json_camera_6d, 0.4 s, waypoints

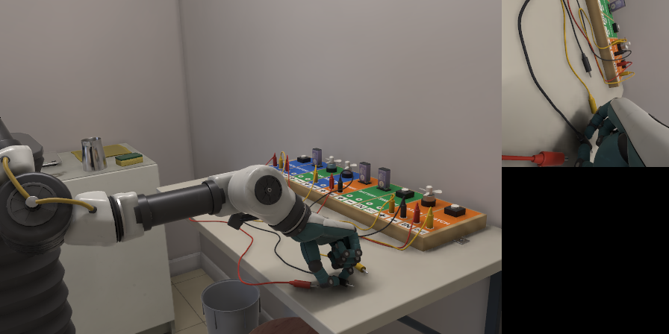R 152 195 734, 39 91 -11, 71 -22 67, 1, tips 18 35 106, 18 57 108, 7 44 66, -10 40 58, -21 39 53. Base. Camera 1261, -5 -96 -28
{"arm": {"position": [0.152, 0.195, 0.734], "rotation": [-0.590, 0.342, 0.732, 0.706, -0.223, 0.673], "gripper": 0.001, "thumb": [0.018, 0.035, 0.106], "index": [0.018, 0.057, 0.108], "middle": [0.007, 0.044, 0.066], "ring": [-0.010, 0.040, 0.058], "little": [-0.021, 0.039, 0.053]}, "base": [0.000, 0.000, 0.000]}

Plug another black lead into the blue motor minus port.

{"arm": {"position": [0.154, 0.197, 0.726], "rotation": [-0.815, 0.460, 0.353, 0.249, -0.273, 0.929], "gripper": 0.000, "thumb": [0.019, 0.043, 0.102], "index": [0.020, 0.049, 0.104], "middle": [0.007, 0.044, 0.063], "ring": [-0.010, 0.041, 0.057], "little": [-0.021, 0.041, 0.052]}, "base": [0.000, 0.000, 0.000]}
